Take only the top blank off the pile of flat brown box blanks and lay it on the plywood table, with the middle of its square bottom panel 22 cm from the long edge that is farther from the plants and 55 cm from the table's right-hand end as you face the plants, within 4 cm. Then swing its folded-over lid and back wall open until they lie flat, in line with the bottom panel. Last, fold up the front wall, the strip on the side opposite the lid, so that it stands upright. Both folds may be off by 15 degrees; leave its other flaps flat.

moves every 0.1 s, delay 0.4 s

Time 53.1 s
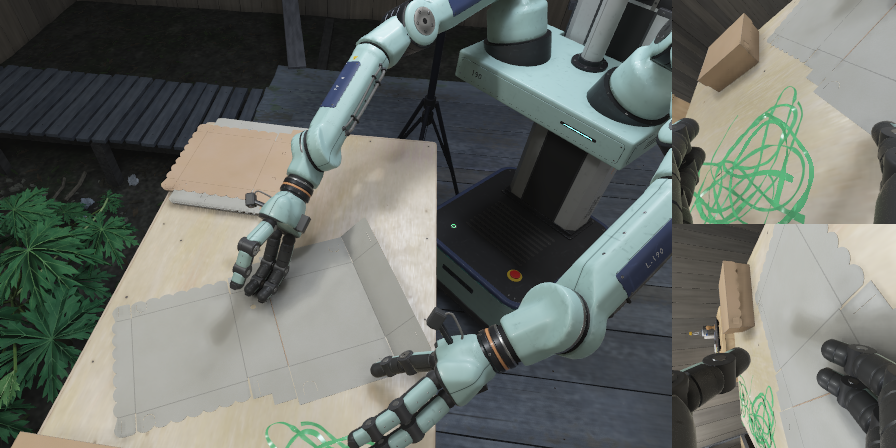C548 R461673372459544420520590539065t500456676i515545678m485544679e535615498 L515668316417553482517555582152t500595675i515409678m485409678e635605386

R527505504503493498500 L535496530
R517509503503495499500 L530504536
R509512502503496499500 L525510541
R503512501 L512518542
R501508500501499499500 L497523539
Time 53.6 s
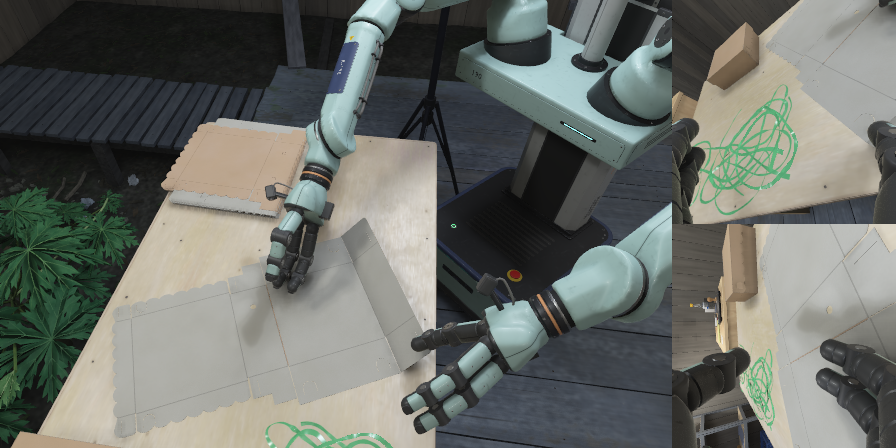C548 R476671374470544415515590542064t500456676i515543678m485543678e529603507 L532659325417553481517555582152t500592676i515409678m485409678e658586382

L484522532
L477517522
R500502500 L473510511
Rm500502500 L473502502
L477497498
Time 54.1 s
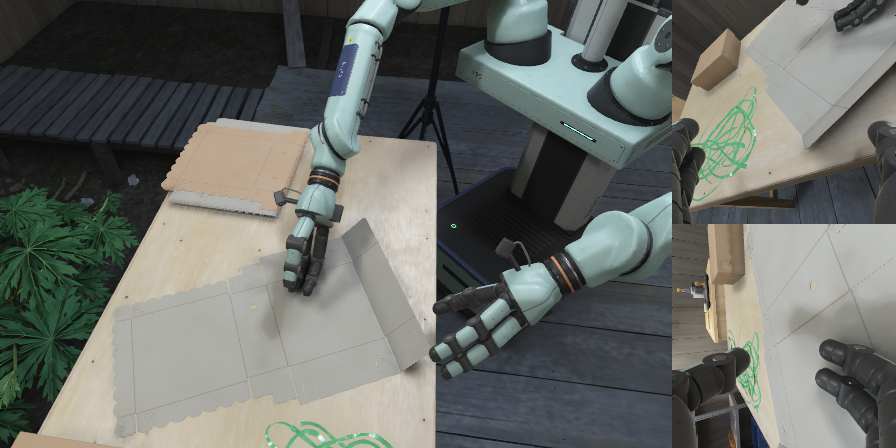C548 R481675375475548416513588546063t500456676i515542678m485542678e528605508 L541665345417553482517555582152t500592676i515409678m485409678e672584381

L480493497
Ri500503500m500503500 L484491495
R501502500 L485490495
L487492496
Ri500503501m500503500 L488493496
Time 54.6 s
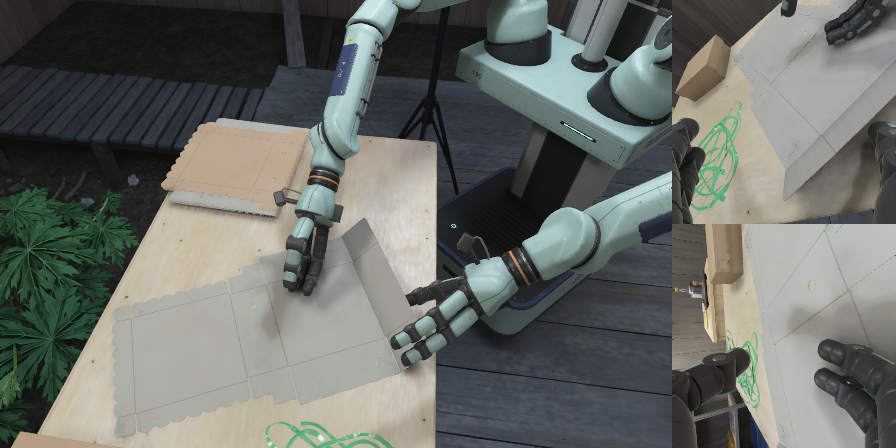C548 R481676375476549416514587547062t500456676i515541678m485541678e528605508 L528669350417553482517554582152t500592676i515409678m485409678e661588381

Rm500504500 L491495497
Ri500504501 L492496497
L495498498t500500501
L496499499
Ri500503500
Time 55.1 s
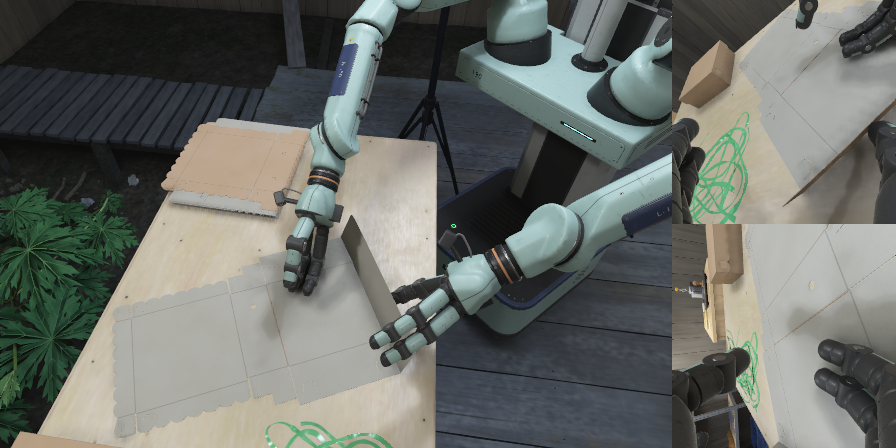C548 R481676375476548416513587547062t500456676i515541678m485541678e528605508 L521665348417553483518554582152t500592676i515409678m485409678e653585384

Rm500504501
hold
hold
R500498500 L504499501
R501492500i500503499 L509498501t500500499
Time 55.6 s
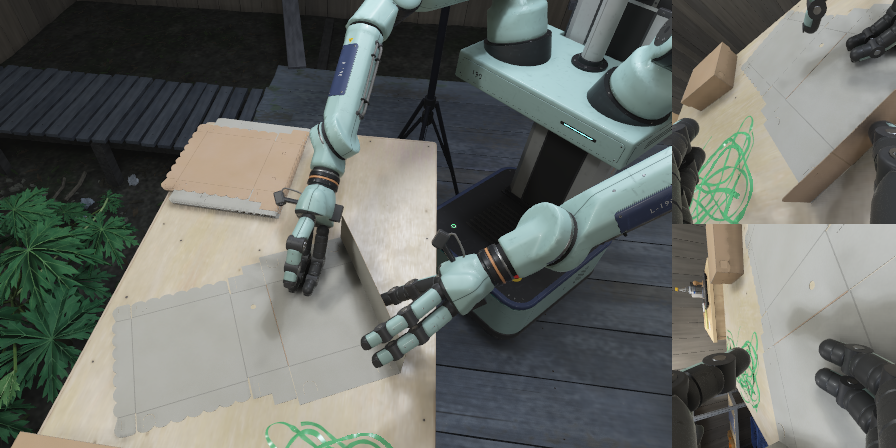C548 R481676375476548416513587547063t500456676i515542679m485542678e528605508 L518664347417553482518554582152t500592677i515409678m485409678e650585385

R501481502 L517495502
R502469505i500499499m500499499 L524492502
R503461511i500498500m500497499 L532486498
R504457516 L536479493
R504460523 L540473488
R505465530 L542471486500501500500
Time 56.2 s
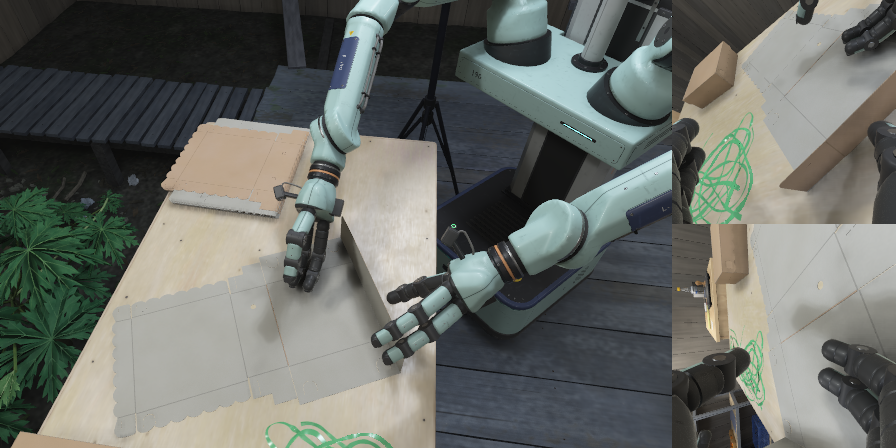C548 R481671375476548416514588546066t500456676i515545678m485545679e528601509 L523663348417553482517554582152t500592676i515409678m485409678e654583384

R504473539e500458531 L543469484
R504479545e500461535 L543469484
R505483551e499463541 L542471485
R505482553 L539473487
R504486550 L529479490
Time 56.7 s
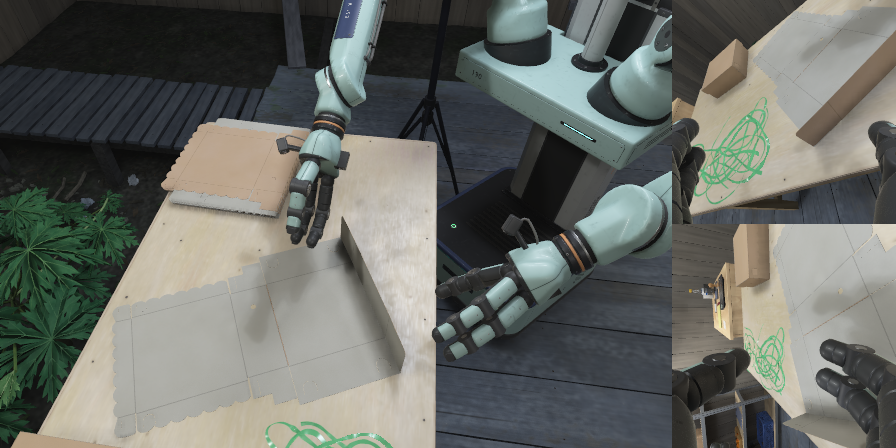C548 R483651387475548416514588546064t500456676i515543678m485543678e528579518 L544651343417553482517555582152t500592676i515409678m485409678e672573385

R504486549 L518488493
R504486549 L507494497
R504485549 L502498499
R503486546
R503488541
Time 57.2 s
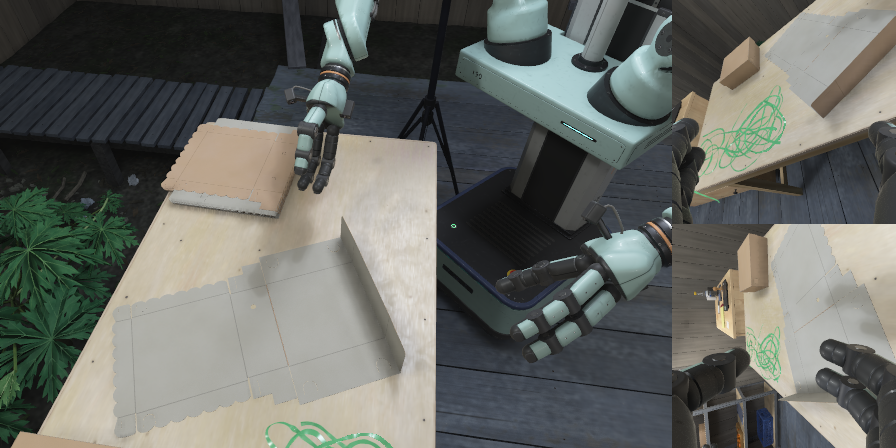C548 R485642413475548416514588546064t500456676i515543678m485543678e529561538 L563637336417553482518555582152t500592676i515409678m485409678e688563390

R503491530
R502494518
R501498507
R500500502
hold
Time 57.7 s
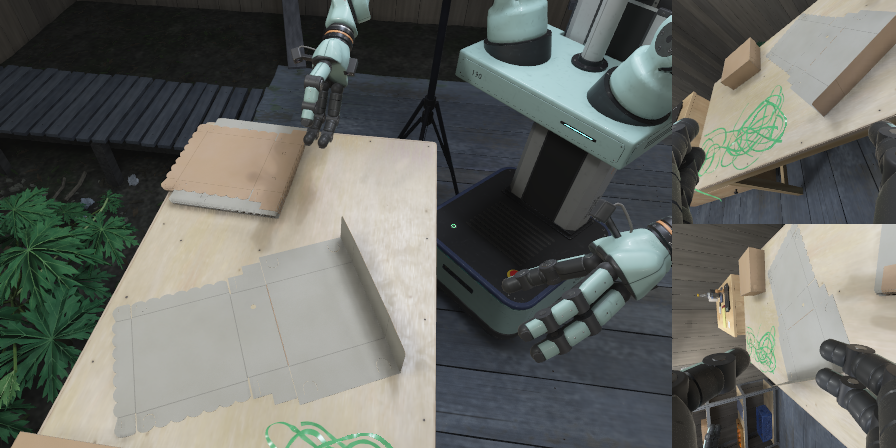C548 R487635436475548416514588546064t500456676i515543678m485543678e531551561 L564636336417553483518555582152t500592676i515409678m485409678e690563391

hold
hold
hold
hold
hold
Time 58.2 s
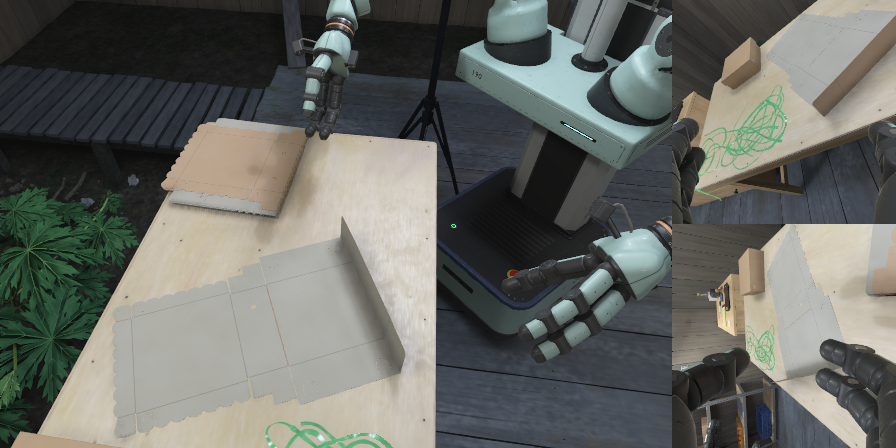C548 R488634439476548416514588546064t500456676i515543678m485543678e532550566 L564636336417553483518555582152t500592676i515409678m485409678e690563391

hold
hold
hold
hold
hold
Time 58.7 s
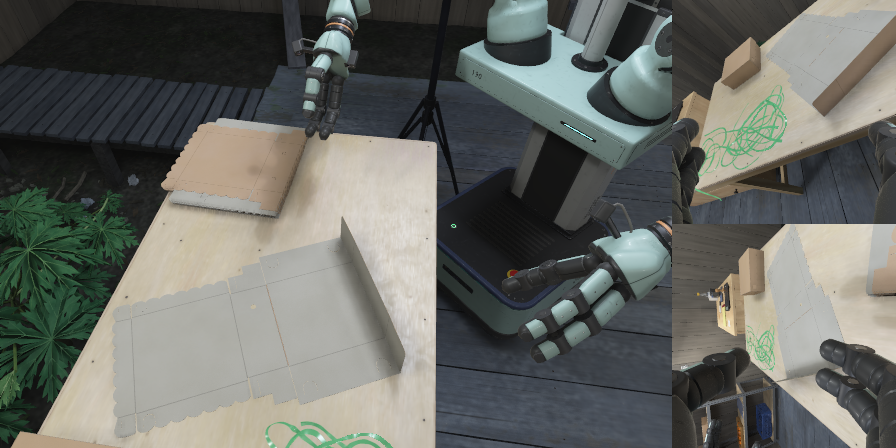C548 R488634439476548416514588546064t500456676i515543678m485543678e531550566 L564636336417553483518555582152t500592676i515409678m485409678e690563391

hold
hold
hold
hold
hold
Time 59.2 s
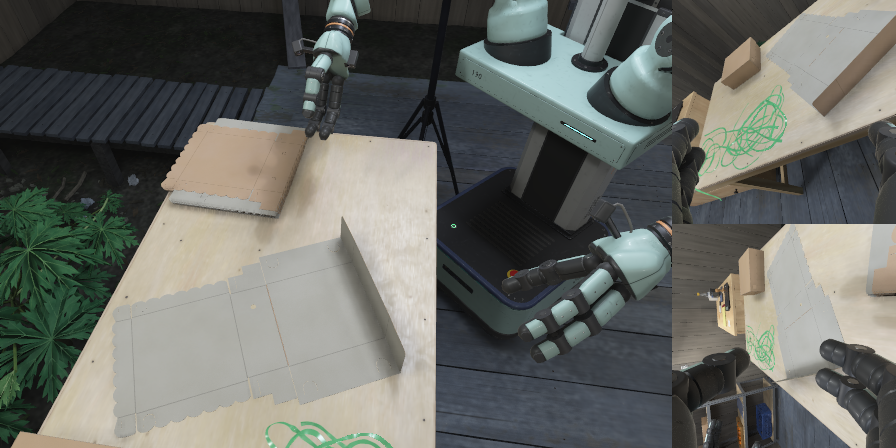C548 R488634439476548416514588546064t500456676i515543678m485543678e531550566 L564636336417553483518555582152t500592676i515409678m485409678e690563391

done
